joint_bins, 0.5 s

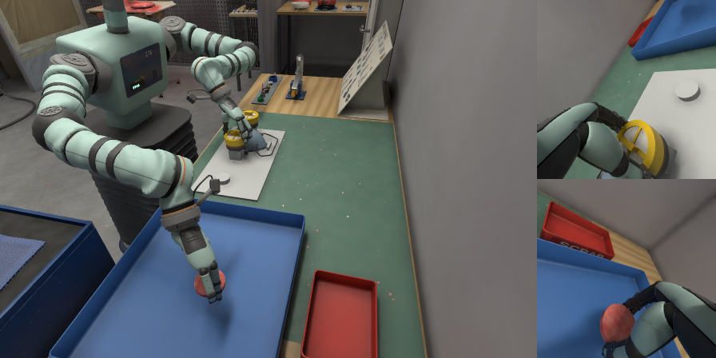R joints 76 67 -63 49 -135 70 -153, 664 -544 929, 0 0 -100, 76 -65 -1, 51, tips 12 10 105, 17 75 108, 4 72 105. L joints 86 24 -65 103 80 -111 114, 483 -77 934, 0 0 -100, -97 23 0, 69, tips 14 3 105, 18 -79 107, 3 -78 105. Torso joints 207. Base. Camera 895 -797 1410, -31 72 -62, 93 37 -3

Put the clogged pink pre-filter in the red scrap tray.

128 128 128 129 128 128 128 116 128 128 128 129 128 128 128 128 128 158 141 141 139 175 107 143 238 127 131 127 128 125 127 128 123 128 128 128 128 128
